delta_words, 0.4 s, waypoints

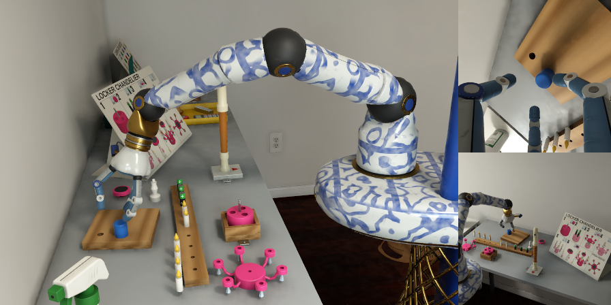R -273 530 1011, -33 91 -23, 92 36 11, 62, tips 0 -39 146, 34 19 147, -34 20 146. Camera 623, -1 37 93, 100 3 0

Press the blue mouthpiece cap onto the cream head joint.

R down 9 away 2 tipaway 0 close 5t500503500i497499500m503499500
